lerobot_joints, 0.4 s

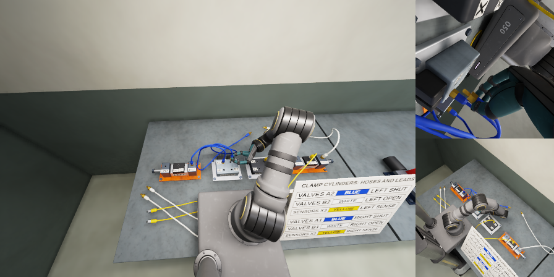R joints 24 46 -4 106 35 106 110, 322 13 949, 13 97 -19, -99 13 -1, 8, tips 14 28 105, 20 49 106, 4 48 105. Torso joints 580. Base. Camera 13 154 1543, 59 -3 -81, -6 -100 0
{"j1.pos": 24.4, "j2.pos": 46.4, "j3.pos": -3.9, "j4.pos": 105.8, "j5.pos": 34.6, "j6.pos": 105.6, "j7.pos": 109.7, "grip.pos": 10, "thumb_x.pos": 14.4, "thumb_y.pos": 27.7, "thumb_z.pos": 104.7, "index_x.pos": 20.2, "index_y.pos": 48.7, "index_z.pos": 105.6, "middle_x.pos": 4.2, "middle_y.pos": 47.9, "middle_z.pos": 105.3, "t1.pos": 580.4, "forward.pos": 0.0, "left.pos": 0.0, "turn_left.pos": 0.0}

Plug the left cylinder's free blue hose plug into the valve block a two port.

{"j1.pos": 24.5, "j2.pos": 46.8, "j3.pos": -3.8, "j4.pos": 105.9, "j5.pos": 34.5, "j6.pos": 104.7, "j7.pos": 108.9, "grip.pos": 0, "thumb_x.pos": 15.3, "thumb_y.pos": 44.7, "thumb_z.pos": 98.7, "index_x.pos": 18.3, "index_y.pos": 38.7, "index_z.pos": 101.5, "middle_x.pos": 5.3, "middle_y.pos": 41.0, "middle_z.pos": 101.3, "t1.pos": 580.4, "forward.pos": -0.1, "left.pos": -0.1, "turn_left.pos": 0.0}
